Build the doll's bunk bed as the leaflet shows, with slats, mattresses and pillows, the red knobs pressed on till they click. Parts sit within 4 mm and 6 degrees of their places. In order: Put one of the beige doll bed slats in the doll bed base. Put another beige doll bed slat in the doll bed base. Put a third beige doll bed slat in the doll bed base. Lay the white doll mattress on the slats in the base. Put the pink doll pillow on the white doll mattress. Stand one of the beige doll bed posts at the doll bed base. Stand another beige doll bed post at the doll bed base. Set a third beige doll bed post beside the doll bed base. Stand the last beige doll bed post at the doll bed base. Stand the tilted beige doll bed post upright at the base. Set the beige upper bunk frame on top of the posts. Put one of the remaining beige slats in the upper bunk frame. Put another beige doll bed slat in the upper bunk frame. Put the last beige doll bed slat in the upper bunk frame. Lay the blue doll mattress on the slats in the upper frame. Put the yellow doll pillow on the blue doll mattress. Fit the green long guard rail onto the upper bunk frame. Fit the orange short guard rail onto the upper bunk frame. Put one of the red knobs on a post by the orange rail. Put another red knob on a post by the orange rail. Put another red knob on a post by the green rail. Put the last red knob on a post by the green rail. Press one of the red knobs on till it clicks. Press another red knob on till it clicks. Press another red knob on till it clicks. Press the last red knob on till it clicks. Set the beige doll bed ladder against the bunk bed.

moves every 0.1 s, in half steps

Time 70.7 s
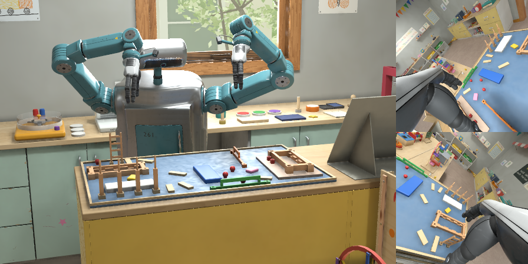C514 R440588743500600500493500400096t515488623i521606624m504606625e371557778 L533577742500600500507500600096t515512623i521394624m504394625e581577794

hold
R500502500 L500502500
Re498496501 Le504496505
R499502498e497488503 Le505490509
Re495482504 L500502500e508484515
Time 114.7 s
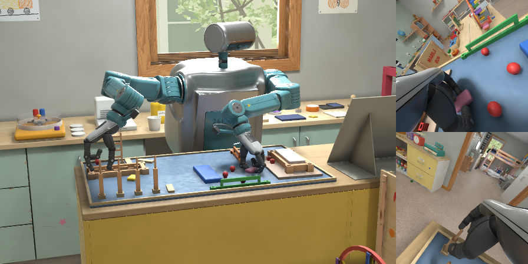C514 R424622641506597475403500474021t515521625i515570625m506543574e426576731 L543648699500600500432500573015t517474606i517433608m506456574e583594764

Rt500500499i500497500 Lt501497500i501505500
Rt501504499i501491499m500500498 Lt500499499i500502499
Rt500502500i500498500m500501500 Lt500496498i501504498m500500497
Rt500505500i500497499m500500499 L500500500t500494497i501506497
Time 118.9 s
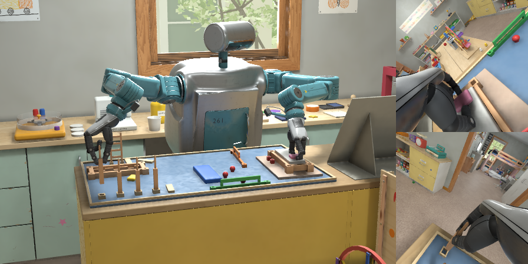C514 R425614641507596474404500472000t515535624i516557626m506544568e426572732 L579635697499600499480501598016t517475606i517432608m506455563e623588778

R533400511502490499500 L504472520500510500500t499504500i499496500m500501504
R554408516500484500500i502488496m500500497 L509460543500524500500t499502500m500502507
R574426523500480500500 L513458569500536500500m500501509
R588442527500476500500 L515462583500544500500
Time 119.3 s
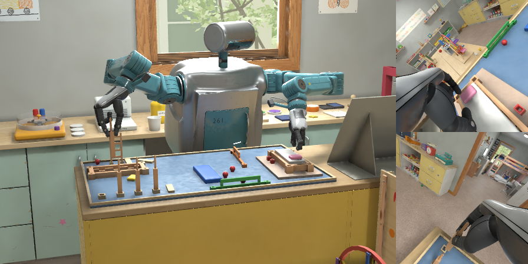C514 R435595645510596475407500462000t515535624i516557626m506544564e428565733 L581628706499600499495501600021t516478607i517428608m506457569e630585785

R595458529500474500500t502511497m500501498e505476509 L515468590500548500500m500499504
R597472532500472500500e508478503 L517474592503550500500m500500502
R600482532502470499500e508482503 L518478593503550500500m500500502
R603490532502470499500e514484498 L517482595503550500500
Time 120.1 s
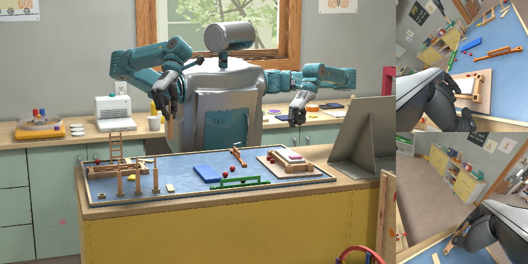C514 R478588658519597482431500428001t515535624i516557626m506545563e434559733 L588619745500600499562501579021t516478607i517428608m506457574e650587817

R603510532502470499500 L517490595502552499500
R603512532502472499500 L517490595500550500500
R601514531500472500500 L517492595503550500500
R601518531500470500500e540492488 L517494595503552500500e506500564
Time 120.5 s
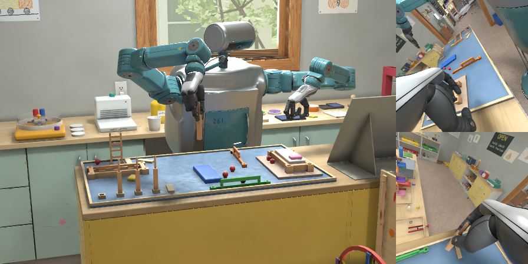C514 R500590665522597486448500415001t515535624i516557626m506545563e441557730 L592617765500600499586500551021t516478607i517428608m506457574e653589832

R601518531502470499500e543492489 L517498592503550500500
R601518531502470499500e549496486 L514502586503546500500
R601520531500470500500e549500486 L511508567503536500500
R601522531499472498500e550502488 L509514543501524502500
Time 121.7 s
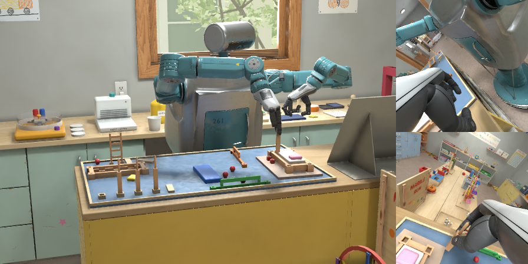C514 R562607683525597502505501400001t515535624i516557626m506545563e478562724 L595619785500600500599500516021t516478607i517428608m506457574e653589846

R553554518500484497500
R528544507500492500500
R510526502
R501512502499498498500
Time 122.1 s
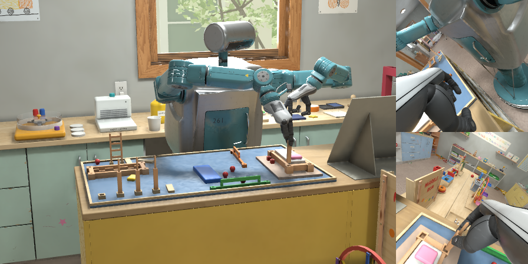C514 R572617686525597504515501401001t515535624i516557626m506545563e483567723 L595619785500600500599500516021t516478607i517428608m506457574e653589846

hold
R500500500
hold
hold
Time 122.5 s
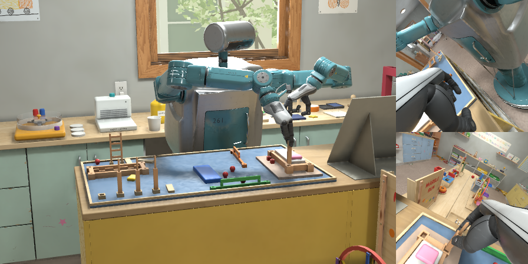C514 R572618687526596504516500401001t515535624i516557626m506545563e483567723 L595619785500600500599500516021t516478607i517428608m506457574e653589846

hold
Lt500500501i500499502m500500501
Lt501505508i500492510m499499511
Lt501516516i502480517m498490532
Lt501526516i506471514m499462547
Lt498529509i505476506m501440539
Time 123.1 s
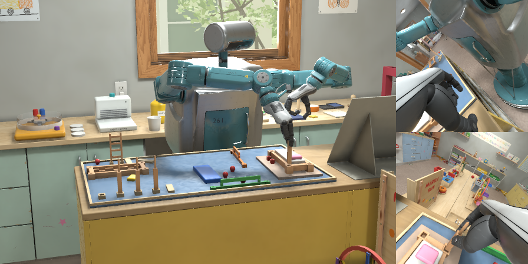C514 R572618687526596504516500401001t515535624i516557626m506545563e483567723 L595619785500600500599500516039t517487618i517414622m505454595e653589846

Lt499520502i506487500m502454521
Lt498510499i503496499m502472503
Lm501488499
Lm500492499
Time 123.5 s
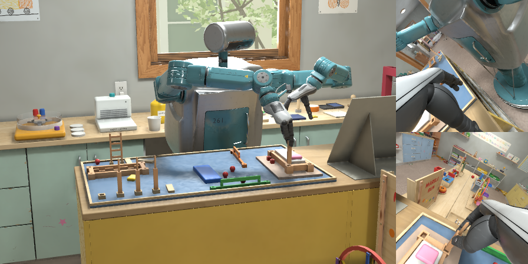C514 R572618687526596504516500401001t515535624i516557626m506545563e483567723 L595619785500600500599500516096t516512623i523395625m507398626e653589846

R500502500 Lt500494501i500506501m500506500
R498504501497502500500 Lt500488501i500512501m500512500
R500510503496502498500 Lt500485501i500512501m500512500
R500518503 Lt500487500i500511500m500511500
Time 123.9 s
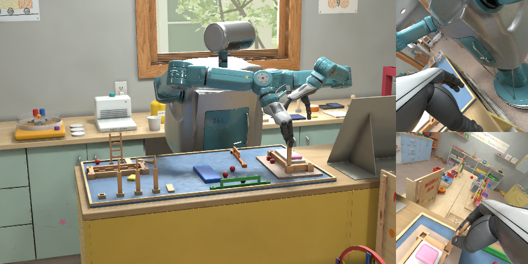C514 R572618687527596502515498401001t515535624i516557626m506545563e483567723 L595619785500600500599500516080t516501624i523406626m507406625e653589846

R500524500 Lt500488500i500510500m500512500
R499524498 Lt500487500i500510500m500512500
R500516500 Lt500487500i500510500m500512500
R500508500 Lt500489500i500510500m500512500
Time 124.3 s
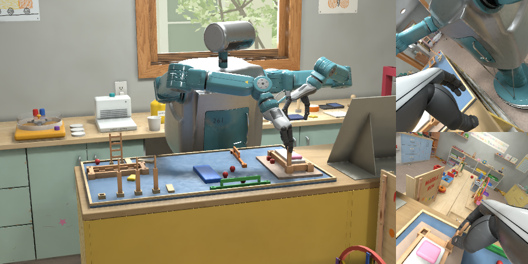C514 R572623687527596502515498401001t515535624i516557626m506545563e483569722 L595619785500600500599500516053t515486624i523417626m506419625e653589846

Lt500490500i500511500m500512500
Lt500491500i500512500m500511500
Lt500491500i500506500m500505500
Lt500497500i500507500m500504500
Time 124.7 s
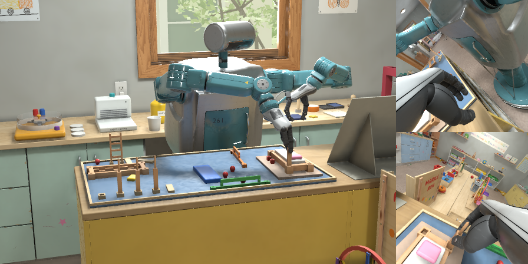C514 R572623687527596502515498401001t515535624i516557626m506545563e483569722 L595619785500600500599500516029t515475625i523430626m506433626e653589846

Lt500497500
Lt500498499i500504499m500503499
L503500500t500493499i500505499m500504499
Lt500499500i500501500m500501500
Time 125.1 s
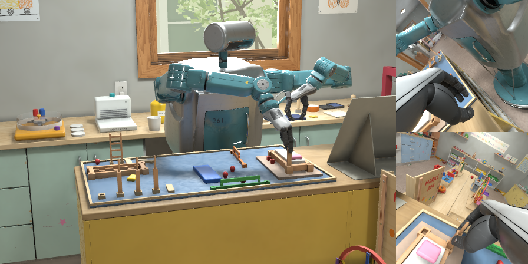C514 R572623687527596502515498401001t515535624i516557626m506545563e483569722 L596619785500600500599500516021t515471624i523435625m506435625e653589846

Lm500499500
Li500498500
Lm500499500
Rt501508498i501491497
R500500500t500503499i500497499
R500498500t500499500i500501500
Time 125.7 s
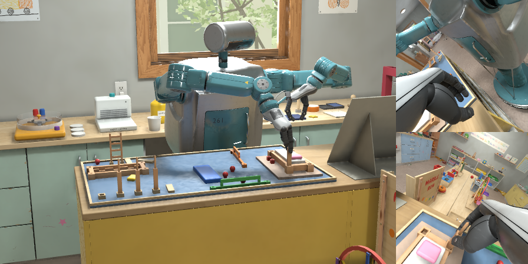C514 R572623687527596502515498401002t515534625i516557626m506545563e483569722 L596619785500600500599500516022t515472624i523435625m506435625e653589846

R500496500t500499500i500501500
R500494500t500498500i500502500
R496488498t500498500i499502500
R485480495t500494500i499507500m500500502
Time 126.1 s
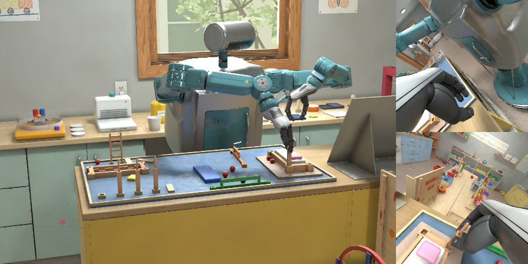C514 R571622687527596502515498401005t515532625i516559626m506545563e482569722 L596619785500600500599500516022t515472624i523435625m506435625e653589846

R458468486t500493500i499508500e459480499
R432462477500498500500t500501500i500502500m500499507e434478497
R410466470501496502500t500497500i500504499m500497506e414484496
R399474467t500499500m500499507e402494501
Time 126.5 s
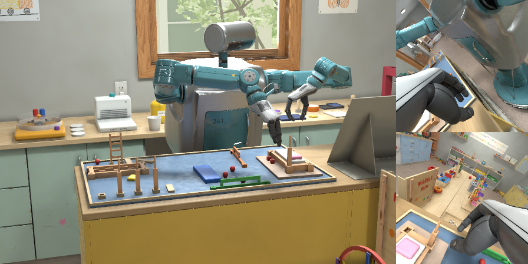C514 R558615683527596503516498401010t515529625i515564626m507544568e470565722 L596619785500600500599500516022t515472624i523435625m506435625e653589846

R393480466500496500500m500500505e402502504
R392484465e404504509
R392488465501498502500m500500502
R395488465501496502500m500500502
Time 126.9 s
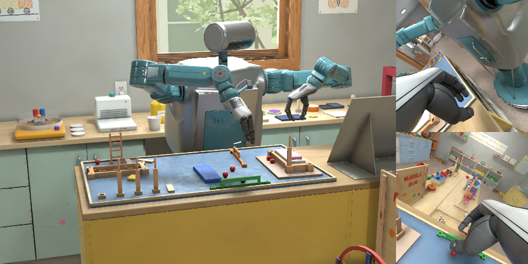C514 R536611675527596503518498402014t515526625i515568625m507543573e449566724 L596619785500600500599500516022t515472624i523435625m506435625e653589846

R393492463
R392492465501496502500
R392492465e432514528
R392494465500498500500
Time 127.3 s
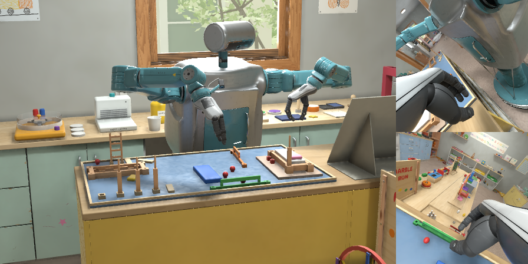C514 R513609668526596504521499402014t515526625i515568625m507543574e433570728 L596619785500600500599500516022t515472624i523435625m506435625e653589846

R393496463500498500500
R393498463501496502500
R392500465501496502500
R392500465
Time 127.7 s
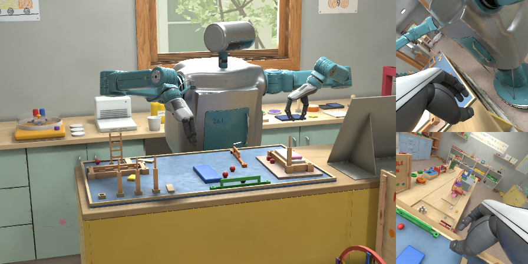C514 R490609661526596505523499403014t515526625i515568625m507543574e422575734 L596619785500600500599500516022t515472624i523435625m506435625e653589846

R392506465500498500500e469514519
R392510465500496500500e476512515
R393516463e484514509
R397526465500496503500e491516505
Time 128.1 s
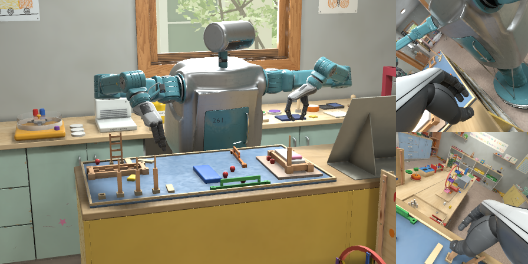C514 R467611653526596506525499403014t515526625i515568625m507543574e417579737 L596619786500600500599500516022t515472624i523435625m506435625e653589846

R410538470e494516502
R424546477e497514497
R451546484500500500500
R479536492
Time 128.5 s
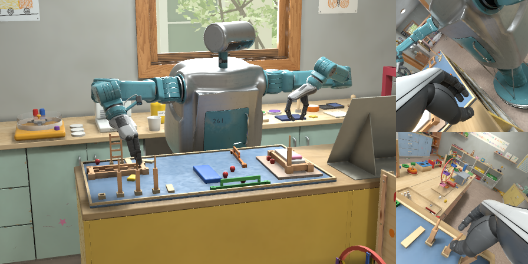C514 R451620648526596507527499404014t515526625i515568625m507543574e416582737 L596619785500600500599500516022t515472624i523435625m506435625e653589846

R496520498
hold
hold
hold
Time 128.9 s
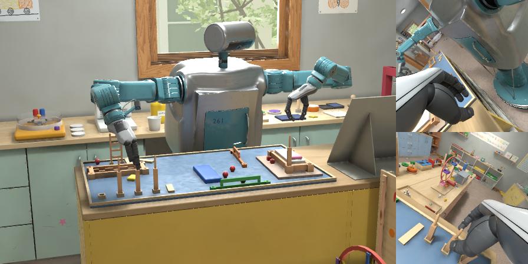C514 R450622648525596507527499404014t515526625i515568625m507543574e416583737 L596619785500600500599500516022t515472624i523435625m506435625e653589846

R500514500500498500500
R500528500501498502500
R500530500
R502522499t500504500i500498500
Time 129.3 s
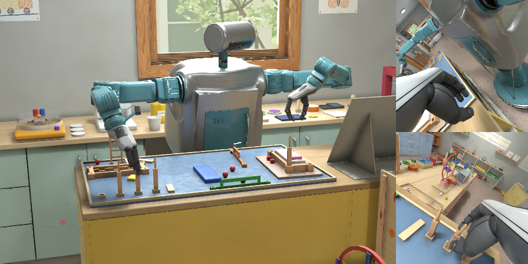C514 R450627648525597507528500404014t515526625i515568625m507543574e416584737 L596619785500600500599500516022t515472624i523435625m506435625e653589846

R500512500t500506500i500496500
R500506500i500496500
Rt500506500i500496500
Rt500505500i500496500
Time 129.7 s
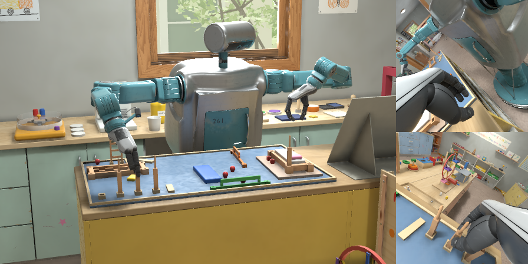C514 R450628648525597507528500404005t515533625i515563625m507543574e416585737 L596619785500600500599500516022t515472624i523435625m506435625e653589846

Rt500505500i500496500
Rt500505500i500495500
Rt500505500i500495500
Rt500503499i500498499
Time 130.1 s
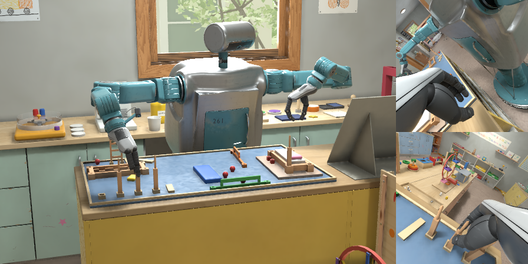C514 R450628648525597507528500404001t515536625i515560626m507543574e416585737 L596619785500600500599500516022t515472624i523435625m506435625e653589846

Rt501506498i501494498m500500498
Rt501510496i501491496m500500497
Rt501510496i501490497
R501492502t501511496i502489496m500500497
R501480502i502490497m500500497
R506464510m500500497
